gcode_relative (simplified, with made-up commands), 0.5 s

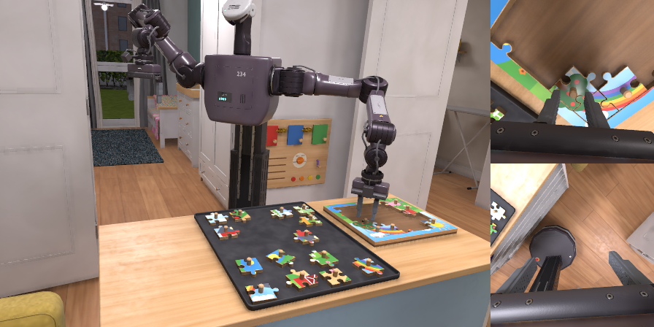R 368 -247 384, 0 0 -100, 0 -100 0, 110. L 277 565 53, 0 0 -100, 15 99 0, 36. Base. Camera 1488 563 547, -90 -33 -28, -36 93 5

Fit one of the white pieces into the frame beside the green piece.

T1 G91 G1 X0.6 Y-0.2 Z-0.2
T2 G91 G1 X61.1 Y-93.5 Z23.5
